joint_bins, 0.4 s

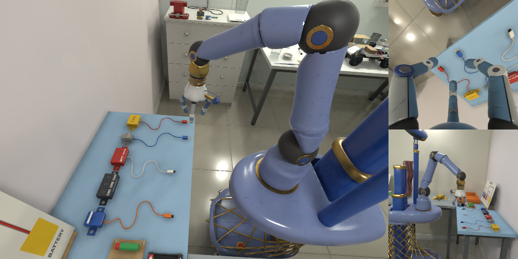R joints -4 11 -38 114 10 56 -65, 394 -192 139, 4 1 -100, 91 42 4, 59, tips 0 -42 147, 30 18 146, -30 17 146. Torso joints 448. Base. Camera 389 373 635, -1 -69 -72, -100 -5 6

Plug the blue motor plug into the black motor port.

126 160 132 124 157 107 173 114 128 122 130 141 135 133 115 136 132 128 128 128 128
